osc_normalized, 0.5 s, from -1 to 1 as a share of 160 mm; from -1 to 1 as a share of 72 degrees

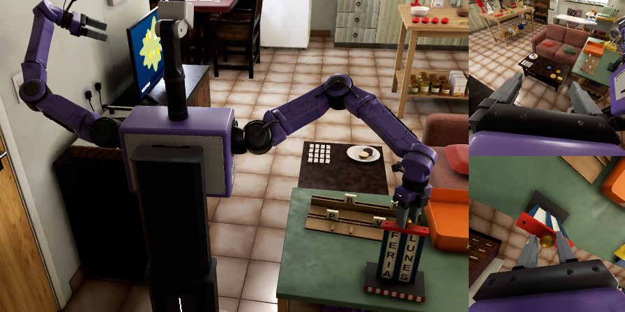R -96 -697 265, 0 0 -100, 55 -83 0, 36. L 480 378 652, 37 -82 -43, -93 -34 -13, 94. Base. Camera -1214 -348 1148, 85 12 -52, 12 -99 -3

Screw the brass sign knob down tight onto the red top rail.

[0.001, 0.000, -0.002, 0.000, -0.001, 0.780, 0.23, 0.000, 0.000, 0.000, 0.000, 0.000, 0.000, -1.00, 0.000, 0.000, 0.000]
